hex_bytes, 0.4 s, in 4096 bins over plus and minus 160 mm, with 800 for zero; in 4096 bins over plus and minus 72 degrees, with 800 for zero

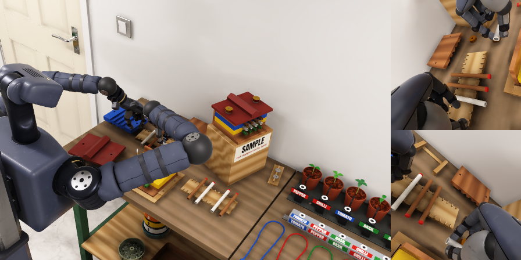R -54 1049 1281, -5 99 -9, 55 10 83, 1, tips 15 35 125, 16 57 126, 7 45 65, -10 42 58, -22 42 52. L -175 1061 1394, 0 100 0, -96 0 -26, 9, tips 16 -30 124, 15 -63 125, 6 -44 74, -10 -40 66, -22 -39 60. Base. Camera 1153, 4 61 79, 100 -7 0

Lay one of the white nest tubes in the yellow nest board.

8854C17357BC7AD444FFF800800800800800800800800800800800800800800800800800800800800800E82800800800800800800800800800800800800800800800800800800
